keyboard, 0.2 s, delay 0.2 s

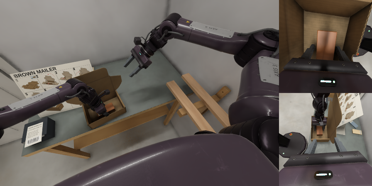R -57 391 429, -69 69 -22, -48 -21 85, 60. L -228 651 322, 17 98 11, 52 0 -85, 75. Base. Head -20 54. Camera 681, 0 82 58, 100 0 0

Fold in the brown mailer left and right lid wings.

R> a1 r21 L> r21
